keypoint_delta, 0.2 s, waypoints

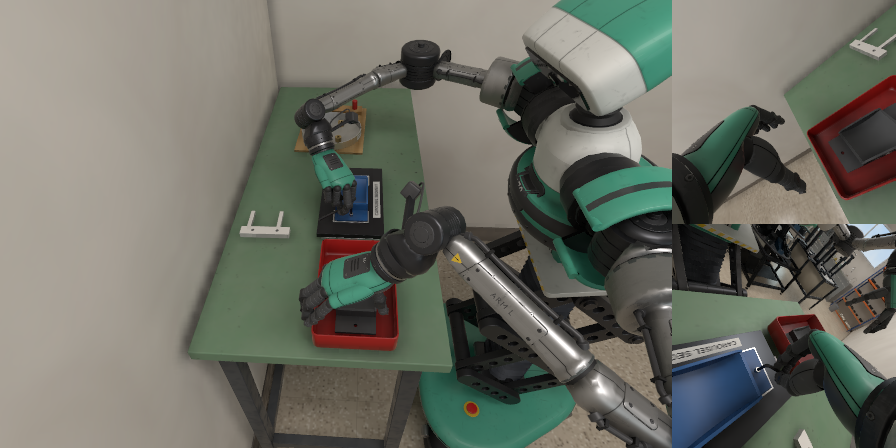R 3 622 677, 0 99 -12, 54 -10 -84, 0, tips 15 38 124, 23 53 126, 6 54 125, -10 43 56, -22 42 51. L 8 527 344, 0 100 0, 100 0 -8, 96, tips 15 10 124, 21 -102 125, 4 -104 125, -12 -104 121, -28 -102 104. Base. Camera 695, -1 71 71, 100 2 0

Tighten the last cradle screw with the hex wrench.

R500499509497501505482501499t503516494i498492497m500492496r500500499l500500501 L500500500t500501500i500499500m500501500r500500500l500498500 B500500500
